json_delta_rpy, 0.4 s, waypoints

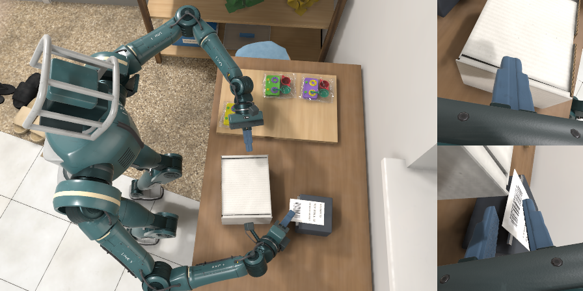R 648 -187 82, 54 77 -35, 20 28 94, 28. L 510 29 149, 15 -81 -57, -98 -19 1, 0. Base. Camera 471 -474 1319, -5 40 -92, 100 5 -3

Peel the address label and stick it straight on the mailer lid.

{"right": {"position": {"x": -0.2, "y": -0.1, "z": 0.3}, "grip": 0.02}, "left": {"position": {"x": -0.2, "y": -0.1, "z": -0.1}}, "base": {"forward": -0.2, "left": -0.1, "turn_left": 0.0}}
